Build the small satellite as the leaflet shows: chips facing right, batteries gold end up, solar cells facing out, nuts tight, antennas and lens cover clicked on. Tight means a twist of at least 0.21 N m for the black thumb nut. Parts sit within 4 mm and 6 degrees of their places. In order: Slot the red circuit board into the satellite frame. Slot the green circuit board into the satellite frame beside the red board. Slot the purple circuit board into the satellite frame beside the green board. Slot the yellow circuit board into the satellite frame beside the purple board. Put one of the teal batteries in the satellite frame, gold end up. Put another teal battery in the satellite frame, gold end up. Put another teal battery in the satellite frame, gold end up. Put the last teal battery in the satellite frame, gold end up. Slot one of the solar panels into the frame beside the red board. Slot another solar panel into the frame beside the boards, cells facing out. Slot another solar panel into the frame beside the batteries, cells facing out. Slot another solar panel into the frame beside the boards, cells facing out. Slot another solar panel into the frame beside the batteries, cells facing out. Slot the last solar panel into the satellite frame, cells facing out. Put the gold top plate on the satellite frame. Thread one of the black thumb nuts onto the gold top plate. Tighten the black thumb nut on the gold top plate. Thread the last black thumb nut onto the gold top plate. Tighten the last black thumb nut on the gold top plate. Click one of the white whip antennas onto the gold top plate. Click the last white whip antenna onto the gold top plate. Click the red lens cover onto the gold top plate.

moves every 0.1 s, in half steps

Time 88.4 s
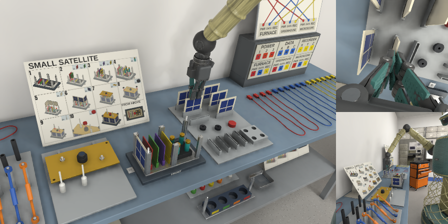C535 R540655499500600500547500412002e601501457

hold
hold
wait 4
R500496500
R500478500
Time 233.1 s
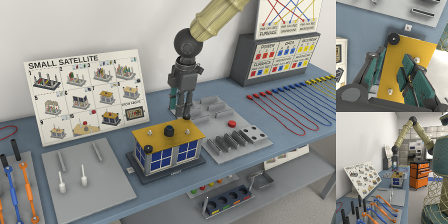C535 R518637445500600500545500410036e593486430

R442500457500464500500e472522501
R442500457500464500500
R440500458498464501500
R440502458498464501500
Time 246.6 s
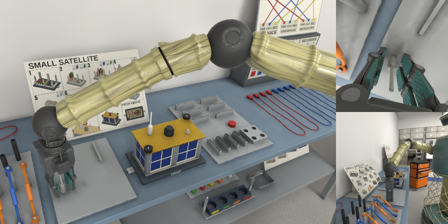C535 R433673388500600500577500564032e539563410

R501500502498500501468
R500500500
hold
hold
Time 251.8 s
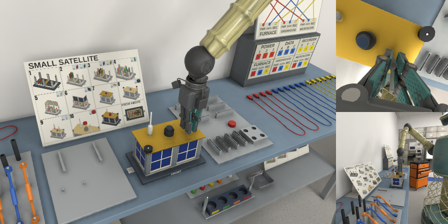C535 R527644432500600500585500552011e605498457

Re493512507
R500516500
R500510500
R500504500
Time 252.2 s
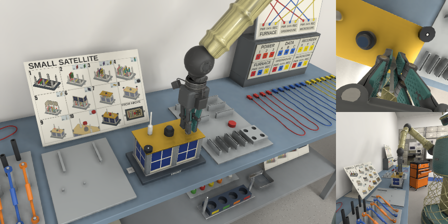C535 R527644432501600500585500553011e605499457

R500498500
R500496500
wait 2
R500500500
R500502500500500500515
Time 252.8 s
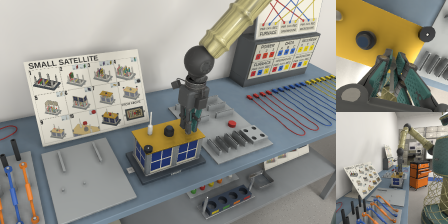C535 R527644432501600499585500553011e605498457

hold
hold
hold
R502496499
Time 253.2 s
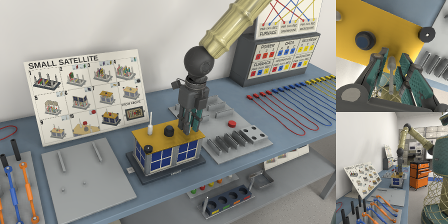C535 R527644432501600499585500553026e605498457

R502474499e519494507
R499448498
R500432500
R503428501e545474500
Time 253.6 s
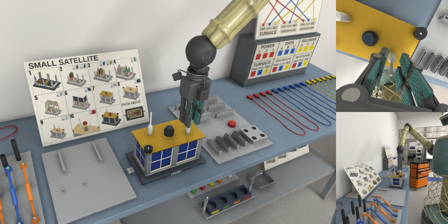C535 R527635432501600499585500553026e611495458

R509430506e552478507
R520436520
R544458543500496500500
R566482563500494500522e583500537
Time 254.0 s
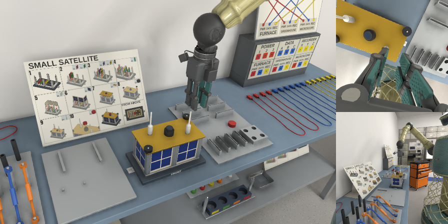C535 R533621437500600500584500554026e625490460

R574494572e589510543
R574498576500496500500e588510539
R575500573502494499500e587512537
R574500572502494499500e587516532
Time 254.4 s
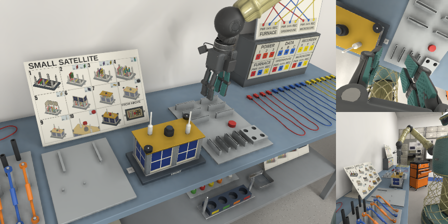C535 R549621453500600499582501557048e646492469

R576500570502494499500e589518529
R575500573502494499500e592520525
R575502573502494499500e590524523
R573508570e585528522
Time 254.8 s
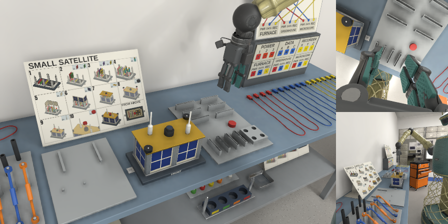C535 R566621469499600499579501561048e667497476

R568520566502496499500e574530519
R562536560502496499500e557532518
R549556547502496499500e532532520
R534570535e504532521
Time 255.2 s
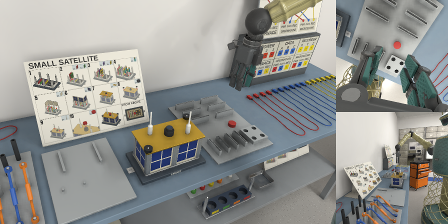C535 R580629482499600499577501564048e681505480

R517580520e481528522
R507582507e465526523
R503582501e455524522
R502580499502500499500e453526520
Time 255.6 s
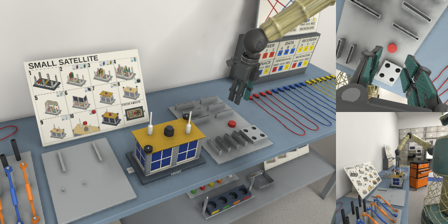C535 R582647485500600499577500564048e674512486

R501580497e453530520
R499578498e453530520
R498562501e462524515
R500542500e476518511
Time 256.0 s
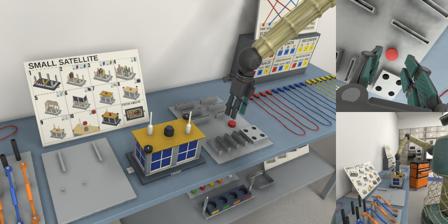C535 R582663485501600500577500564048e664518490

R501520497e489508505
hold
hold
hold
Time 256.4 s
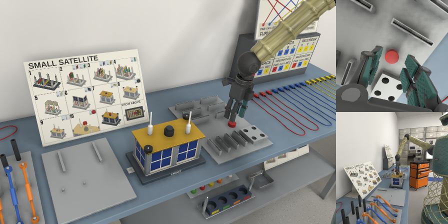C535 R582666485500600500577500564048e663519490

R502520499
R502540499
R502544499500498500500
R501536497e483520511
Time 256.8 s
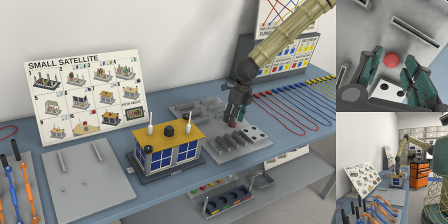C535 R583673485501600500577500564048e658522492

R501520497e493514507
hold
hold
R499498498500500500460
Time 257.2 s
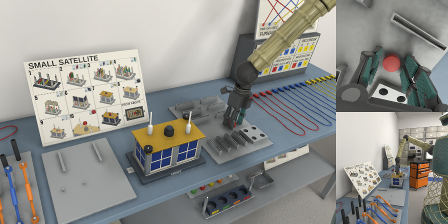C535 R583676485500600500576500564048e657524493

R500500500500500500460
R500500500500500500460
R500500500500500500490
R499496498500500500490
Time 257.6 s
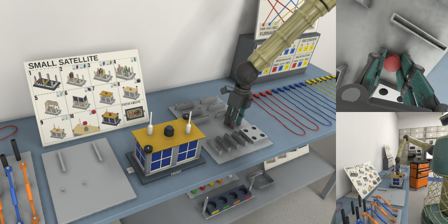C535 R583676485500600500576500564030e657524493

R499480498500500500490
R500460500
R502446499e536476489
R501436497e542472488
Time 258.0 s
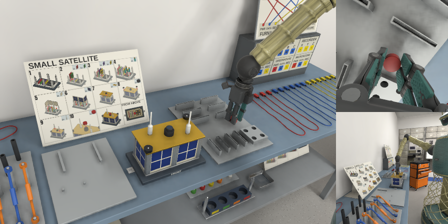C535 R583668485500600500576500564030e662520491

R499420498e549466481
R499406498e556462476
R499398498e557462474
R499398498e554464473
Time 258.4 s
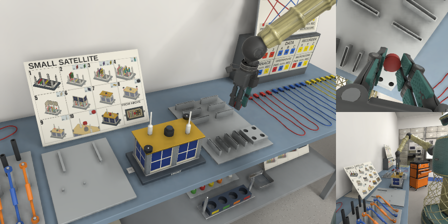C535 R583648485499600500576500564030e674512486

R499398498e551468472
R495400496e542468473
R480408484e516466473
R462422470e487466475
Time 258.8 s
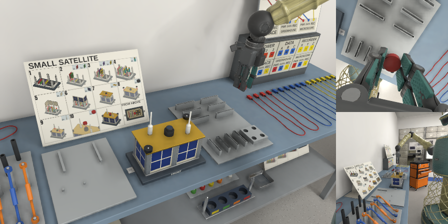C535 R581627483499600500577501564030e683505480

R438452454502498499500e448468481
R423480442500496500500e419472488
R419496435498496501500e407476488
R419500435498496501500e407482488
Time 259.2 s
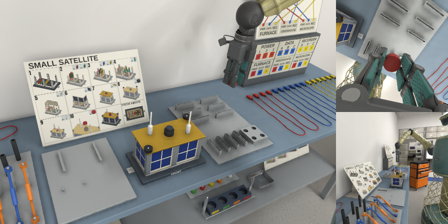C535 R566620472501600500575499566030e667498476

R420500437e408488485
R419500435499496503500e410490481
R417502437e411492479
R417500437498496501500e410494477
